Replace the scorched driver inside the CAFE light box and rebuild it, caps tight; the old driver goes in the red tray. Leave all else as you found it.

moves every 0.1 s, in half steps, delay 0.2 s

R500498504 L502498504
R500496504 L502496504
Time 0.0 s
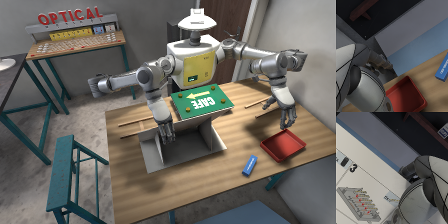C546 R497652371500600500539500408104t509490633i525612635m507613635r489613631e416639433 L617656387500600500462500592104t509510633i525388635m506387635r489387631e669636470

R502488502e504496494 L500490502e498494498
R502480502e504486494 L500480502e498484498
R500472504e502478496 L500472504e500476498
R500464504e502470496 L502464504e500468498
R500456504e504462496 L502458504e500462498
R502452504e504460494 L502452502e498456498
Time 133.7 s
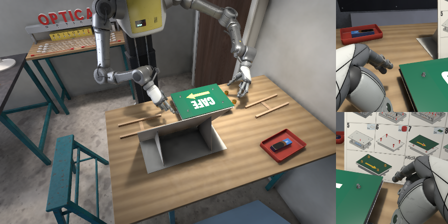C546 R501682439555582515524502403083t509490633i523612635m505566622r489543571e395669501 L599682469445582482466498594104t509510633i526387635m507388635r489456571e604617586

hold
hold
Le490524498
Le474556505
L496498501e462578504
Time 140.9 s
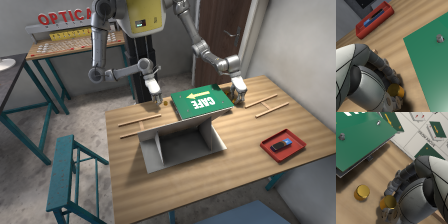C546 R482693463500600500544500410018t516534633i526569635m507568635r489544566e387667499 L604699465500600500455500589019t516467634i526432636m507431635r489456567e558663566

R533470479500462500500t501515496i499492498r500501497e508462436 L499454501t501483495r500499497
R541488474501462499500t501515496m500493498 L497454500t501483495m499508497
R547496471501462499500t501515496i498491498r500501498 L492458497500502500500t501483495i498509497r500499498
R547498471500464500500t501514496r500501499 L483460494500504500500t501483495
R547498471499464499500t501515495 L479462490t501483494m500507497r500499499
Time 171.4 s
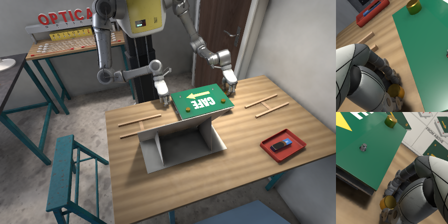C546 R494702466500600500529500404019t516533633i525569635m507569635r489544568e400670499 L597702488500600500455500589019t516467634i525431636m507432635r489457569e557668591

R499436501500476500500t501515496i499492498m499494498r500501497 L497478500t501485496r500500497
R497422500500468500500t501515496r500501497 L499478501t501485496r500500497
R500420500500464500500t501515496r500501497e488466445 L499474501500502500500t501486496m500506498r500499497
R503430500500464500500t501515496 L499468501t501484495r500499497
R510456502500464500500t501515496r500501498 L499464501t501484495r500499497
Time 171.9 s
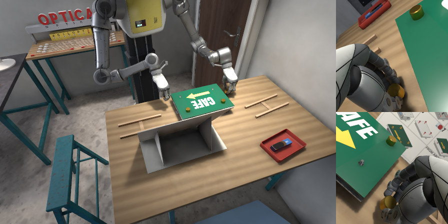C546 R494688466500600500548500412019t516533634i526568635m506568635r489545563e398666492 L597698488500600500455500589018t516467634i526432635m507433635r489456565e558668591

R516482502501462499500t501515496 L499462501t501484495m499507497r500499498
R518494502500462500500t501515495r500502499 L496462501500502500500t501484495r500499498
R520496500500464500500t501515495 L492462500t501484495r500499499
R520498500501464499500t501515495 L487464498500504500500t501484495r500499499
R520498500501464499500t501515496 L484466498500504500500t501484495m500506498
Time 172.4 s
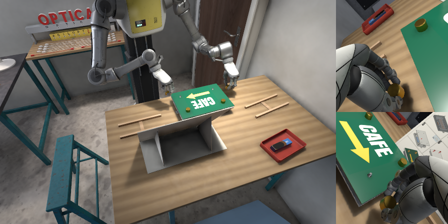C546 R498680466500600500575500434019t516533634i526568635m506568635r489546560e395658481 L596689488500600500457500590018t516467634i526432635m506433635r489455561e561666590

R520498500501464499500t501515496 L482466498500504500500t501484495
R518498502501464499500t501515496 L480468497501504501500t500484495
R518498502500464497500t501515495e499464462 L473480495501506501500t500484495
R520500500499464499500t501515495e503464460 L463490494500506500500t500484495
R518500499500464500500t500515495e508464465 L459496495500506500500t500484495
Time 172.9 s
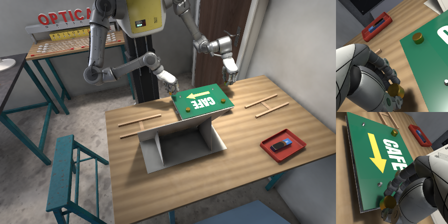C546 R504680466500600500593500463019t516533634i526568635m506568635r489547560e394651472 L592680487500600500460500592018t516466634i526432635m506433635r489454560e563665588

R520498500501464499500t500515496 L458498494500506500500t500484495
R520496500501462499500t500515496 L460498494500506500500t500484495
R518498502500462500500t500515496 L463498494500506500500t500484495
R520498500500464500500t500515495 L463498494500506500500t500484495
R521498502501464499500t500515495 L466498494500506500500t500484495
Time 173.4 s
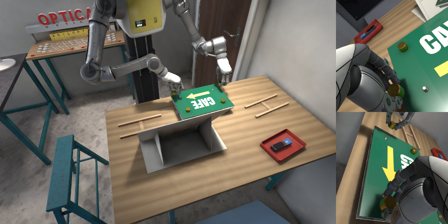C546 R509680466500600500600500497019t516533634i526568635m506568635r489547560e396641463 L582680485500600500465500594018t516466634i526432635m506433635r489454560e560666587

R520498500501464499500t500515495 L469500497500506500500t500484495
R520496500500464500500t500515495 L472502497t500484495
R518496502500464500500t500515495 L479504498499504501500t500484495
R517500503500466500500t500515495i498492497 L484504498t500484495
R513506502500474500500t500515495 L487506498500502500500t500484495
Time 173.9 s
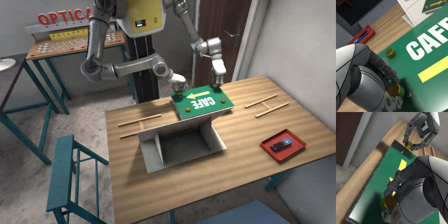C546 R515680466500600500595500530019t516533634i526568635m506568635r489547560e403631455 L574681483500600500469500595018t516466634i526432635m506433635r489454560e557668585

R507512502501482499500t500515495 L489506500t500484495
R501508501t500515496 L492502500500502500500t500485495
R499502501500498500500t500515496 Lt500485495
Rt500515496 Lt499485495
Rt500515495 Lt499485496
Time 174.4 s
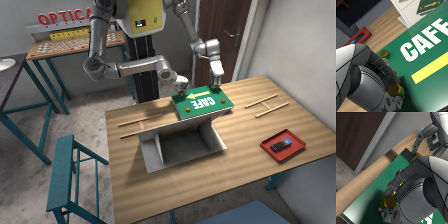C546 R518682466501600501588499547019t516533634i526569635m506568635r489547560e409627452 L571682482500600500471500596018t516466634i526432635m506433635r489454560e556668586

Rt500515495 Lt499485496
Rt500515495 Lt499485496
R497500503499500501500t500515495 L499502504t499484495
R496506501499500504500t500515495 L500506506496500501500t499484495
R499510501497500506500t500515495 L500510506494500503500t499484495
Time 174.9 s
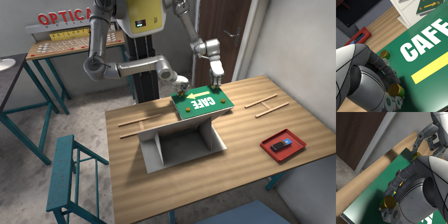C546 R518682466500600500588500547019t516533634i526569635m506568635r489547560e409627452 L571682482500600500471500596018t516467634i526432635m506433635r489454560e556668586

R499512501499500504500t499515496 L500512506t499484495
R499512501t499515496 L500512503t499484495
R499512501t499515496 L499510501t499484495
R499508501500508500500t499515495 L497506500500508500500t499485495
R499502501500522500500t499515495 L499502501499522501500t499485496i498510497
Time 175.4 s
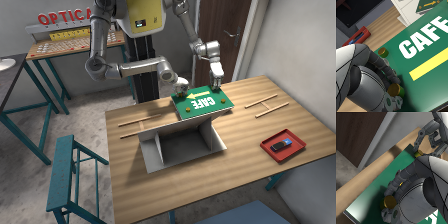C546 R517686466497600499588503547019t516533634i526569635m506568635r489547560e411627452 L572686483499600498471502596018t516467634i526432635m506433635r489454560e555669588

R499502501500532500500t499515495 L500502500499532501500t499485496
R499502501500538500500t499515495 L500500500500536500500t499485496
R499502501500538500500t499515495 L499500501500538500500t499484495
R497502503500538500500t499515495 L499500501500538500500t499484495m500505498
R497502503499538499500t499515495i499492498 L499500501500536500500t499484495
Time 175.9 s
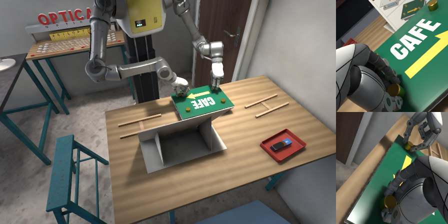C546 R517686466497600500597503524018t516533633i526568634m506567634r489547560e408632455 L571686483498600498495502600018t516467634i526432635m506433635r489454560e561666590

R499502501497538500500t499515496m501496499 L499500501500536500500t499484495e534478495
R499502501499538501500t499515496 L499500501500536500500t498484495
R497502503500538500500t499515495 L500500500500538500500t498484495
R497502503500538500500t499516495 L500500500500538500500t498485495
R497502503500538500500t499516495 L499500501499536501500t498485495
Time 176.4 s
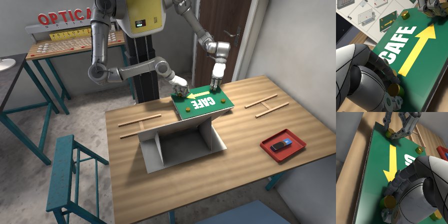C546 R517686466497600501599503490018t516533634i526568635m507567635r489547560e406642462 L572686483498600498529502596018t516467634i526432635m506433635r489454560e572659591

R499502501500536500500t499515495 L499500501501536501500t498484495
R500502503500536500500t499515495i498492498 L499500501501538501500t498485495
R499502504499530501500t499515495 L499500499500528500500t498485495
R497502503499516501500t499516495i498493498 L499500501500514500500t498485495
Rt499516495 Lt498484495
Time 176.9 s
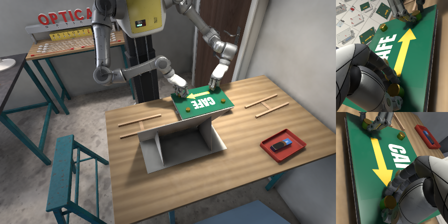C546 R517686466498600502591503458018t516533633i526568635m507567635r489547560e408651470 L572686483497600499559502581018t516467634i526432635m506433635r489454560e581652587

Rt499516495 Lt498484495
Rt499516495 Lt498485496
R499498501500500500500t499515495 Lt498485495
Rt499515495 Lt497485495
Rt499516495 Lt497484495
Rt499516495 Lt497485495
R499498501t499516495 Lt497485496
Rt499516495 Lt497485496
Rt499516495 Lt497485496
Rt499516495 L499500501t497484495
Rt499511497i499495499m500497499 Lt498489497i499507498m500503499
Rt500503500i500498500m500499500 Lt499497500i500502500m500501500
Rt500499500i500501500m500501500 Lt500501500i500499500m500499500
hold
Ri500501500m500501500 Lt500501500i500499500m500499500
Rt500499500i500501500m500501500 Lt500501500i500499500m500499500
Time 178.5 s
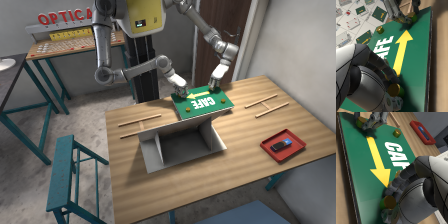C546 R517686466498600502589503455021t515532634i526569635m507568635r489547560e409652472 L572686483497600500562502579020t516468634i526431636m506433635r489454560e582650586

Ri500502500m500502500 Lt500503500i500498500m500497500
Ri500501500 Li500498500
Rm500501500 Lt500501500r500500501
Li500499500m500498500r500502505
R501500499 L500498506t500501500r500501506
R519500490497500497500 L512498521501500496500t500501500r500501506
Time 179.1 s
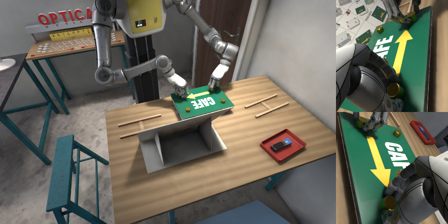C546 R517686466497600502589503455025t515530634i525571635m507571635r489547560e409652472 L572686483497600500562502579026t515471634i526428636m506429635r489454560e582651586

R534500489494500494500 L516498537502500493500r500501506
R532500510t501505499 L497498540
R522500534t502513498 L474502534i499508498m501509498
R502500545t503519497 L460504511i499506498m501515497
R481498541t503518497 L459502487500500500500i499501499m500516496
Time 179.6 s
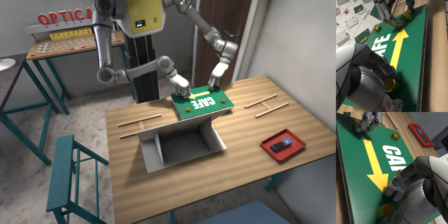C546 R522686465500600500589500454039t513516635i525571635m507571635r489547560e413653473 L572686487500600500562500579037t515472634i527423636m506415638r489456570e583650591

R459500526t501506499m500501500r500499503 L467498466i500499500m500511497
R446500508t499497501i500501500m500502500r500499505 L479496456m500501500
R451500484t499494502r500499506 L502496456i500499501m500496501r500500501
R462500464m499498499r500499505 L523498464
R468502447i500501500m497492498r500498504 L543496464m500497501
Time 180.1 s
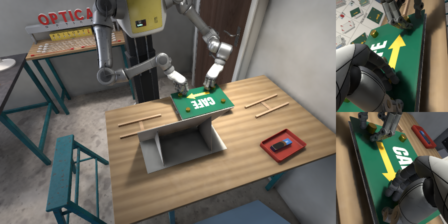C546 R517686474500600500589500455022t516534633i525571635m508574636r489546563e408656476 L565686483500600500562500579026t515472634i526428635m507432634r489456570e580652586

R477504436t500499500m494482496r500498503 L549498461t502491499
R494504436m495476495e499478476 L540498484t502488499
R511502448i495489499m497481495 L534496515t501495500
R533496479i498492499m500499500 L526494544t500499500
R545494503i500499500m501505502r500500501 L518496558t500502500e504502544
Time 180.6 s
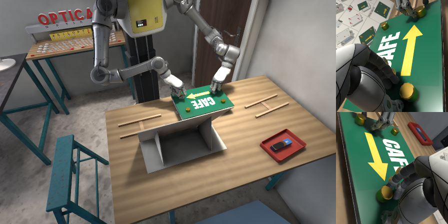C546 R513687463500600500590500455029t515529634i527578636m507571635r489544569e402652472 L575687476500600500562500579028t515471634i525427636m507427635r489456571e583649579

R542496523 L495498552
R531500534t500499500r500500502 L474502542
R523498547r500500501 L456502540i501514498
R519496560t502510499m500501500 L453500535i501519497
R504494558t503517499 L450502518i499518497m502509498
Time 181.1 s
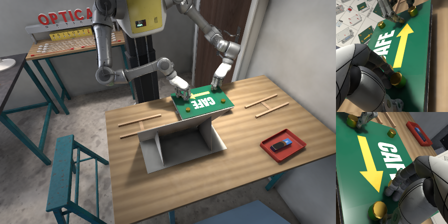C546 R521687461499600500589501455036t513520635i526572635m507572635r489543570e411652471 L576686485500600499561501579036t515471634i525413637m507427636r489456571e583649590

R481496544t503517498 L458502491i500504499m501513496
R459502523t501505499 L468500461i500497501m500509497
R446504502t500499500 L482500450m500501500
R451500481t499496501 L504496455i500496501m500498501
R464498465 L522498465
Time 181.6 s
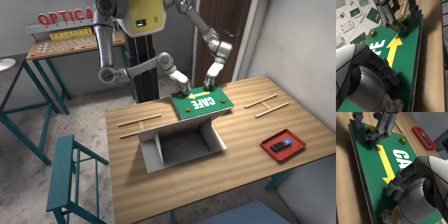C546 R519686474500600499589500455024t516533633i526572635m507573635r489543571e411656476 L566687486500600500562500579025t515472634i525431634m507429634r489456571e580652589

R467502449m497491498e468478475 L542496465
R476504440m496480496 L544496463t502490499
R493504438m496476494 L538496485t502488499
R512500449i495487498m498483494 L534494515t501495499
R536494479i498491498m499499500 L528496543t500499500
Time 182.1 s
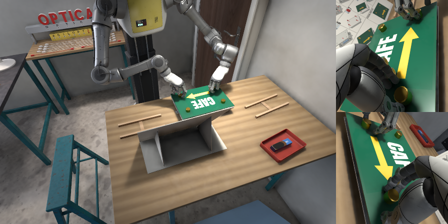C546 R513686467501600500590499456038t515529634i530584637m508581637r489543571e402652473 L573687477499600500561500579031t514475634i525427635m507428635r489456571e582650580

R547494505i500499500m501505502 L519498557t500502500
R542496523m501507503 L497498551e495508538
R531500534 L474500542
R522498546i500501500 L453502540i502514498
R518496558t502511499 L451500536i501519497
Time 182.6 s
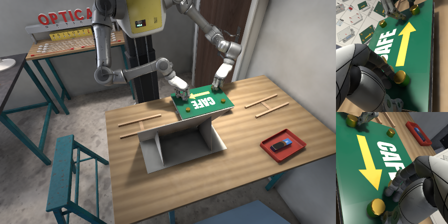C546 R520686461499600500589500454029t514526635i526572635m507571635r489543571e410651471 L578686484500600499561501579034t515471634i524415637m507428635r489456571e584648588

R504494558t503517498 L449500519i499518497m501508498
R482496545t503518497 L458500491i500504499m501513497
R459502523t501505499 L468500461i500497501m500509498
R446502502t500499500 L481502449m501501500
R451500481t499496501 L504498452i500496501m500498500
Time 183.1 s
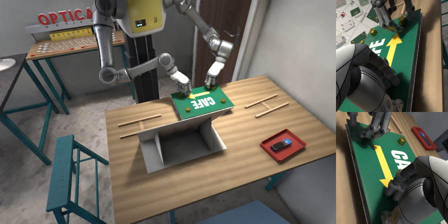C546 R522686473500600499589500455026t515531634i526573635m507573635r489543571e413655475 L567686489500600499561500579026t515472634i525433634m506427635r489456571e580652592

R462500467e462482481 L523496464
R468502450m497490497e466478477 L542494465
R477504439t500499500m496480495 L546496464t502489499
R493504438m496475494 L540498487t502487499
R511500451i495488498m498484495 L534494515t501494499
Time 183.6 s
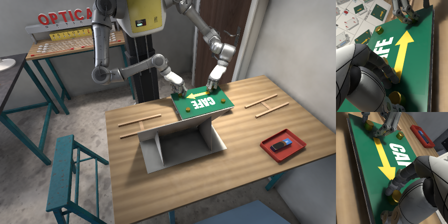C546 R513686470501600500590499456037t515529634i527575636m510590639r489543571e403653474 L570687479500600500561500579038t513481635i526427635m507427635r489456571e581651582

R536494479i498492498m500500501 L525494543t500499500
R547494502i500498500m501506502 L518496555t500502500
R544496522i500501500 L497500551
R531498534 L475502544i500506499
R522496548 L456502540i501514498e484518529
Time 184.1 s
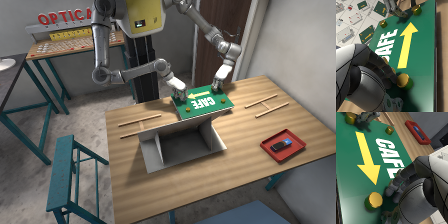C546 R518686460500600500589500455026t515529634i525571635m506570634r489543571e408651470 L578686482500600499562500579029t515470634i525422636m507427635r489456571e584648586

R518496561t502511499 L453498535i500520497
R504494558t503517499 L447500518i499519497m501508498
R481496544t503517498 L458500491i500504499m501513497
R459500523t501505499 L469500463i500497501m501510498
R446502502t500499500e452498499 L481500452i500494501m501502500
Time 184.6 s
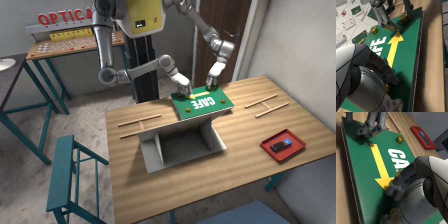C546 R523686471500600499589500455030t515526634i525573635m507573635r489543571e414654474 L568686489500600500561500579028t515471634i525431634m507422636r489456571e581652593

R451502481t499496501e454490489 L502498453i500496501m500498500
R461500465 L522498462m500497501
R468500450m497490498 L542494465
R477502442m496479496 L544494465t502489499
R493502438m497475495 L540496487t502487499
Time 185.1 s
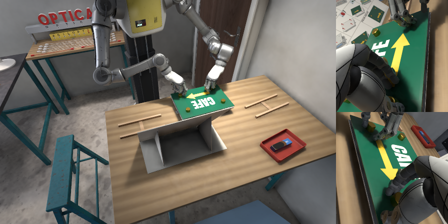C546 R514686472501600500590499456036t515529634i525573635m511590638r489543571e404654474 L567687481500600501561500579037t513481635i525427635m507428635r489456571e580652583

R512500449i495487499m498482495 L534496515t501495500
R534494478i498491500m500499500 L526494541t500501500
R547494502i500498501m500506502 L518496555
R544496522i501501500 L497500551
R532500536 L475502544
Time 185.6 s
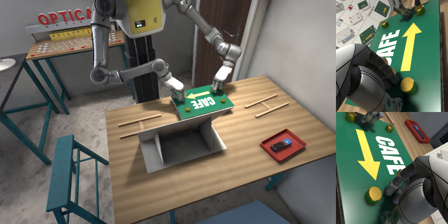C546 R515687459500600500589500455024t515528635i525572635m506565633r489543571e406651470 L577686479500600500562500579026t515469634i525427635m507427635r489456571e584648583

R522498548 L454502542i501514498
R516494562t502510499 L450498535i501520498
R502492559t503518498m501501500 L446500519i499519497m501508498
R482496545t503517497e486510511 L458500491i500504499m500513496e481518471
R461502523t501505499e465504504 L469500463i500497500
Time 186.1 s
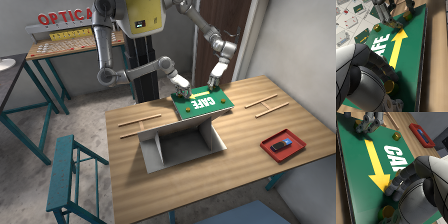C546 R522687467500600500589500455039t513517636i526573635m506572635r489543571e414653473 L570686488500600500561500579034t515472634i525427635m507417638r489456571e582650593

R448504501t500498500 L481500449i500494501m500501500
R449500479t499496501 L504498452m500498501
R461498465 L523498464
R468500450m497489497 L544494465t501496500
R477502442m495479495 L544496465t502489499
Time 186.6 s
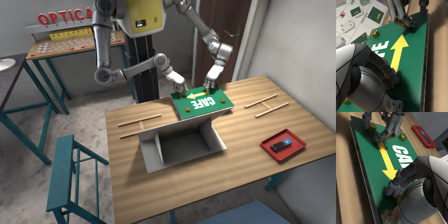C546 R515686473501600500590499456031t515530634i526573635m510582637r489543571e406655475 L565687482499600501562500579031t514475634i525428635m506428635r489456571e580652584

R494502439m496475494 L538496488t502487498
R508498451i495487498m498484495 L531494509t501495499
R512492480i497491498m500500501 L520494517t500499500
R508494500i499498500m501506502 Lt500502500
Ri500501500
